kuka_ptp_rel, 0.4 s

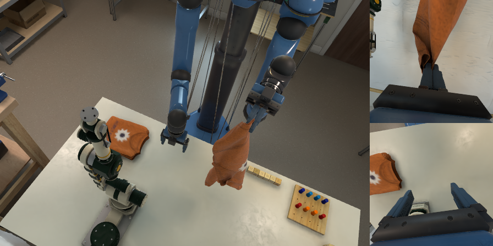R joints -17 21 93 0 -114 17, 528 -76 1002, 0 0 -100, 0 100 0, 94. L joints -2 43 133 8 -100 0, 627 167 1475, 96 -16 -24, 17 99 -1, 6. Torso joints 790. Base. Camera 1089 83 2103, -53 -12 -84, -36 93 9

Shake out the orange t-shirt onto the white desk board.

L: GRIP(0.7)
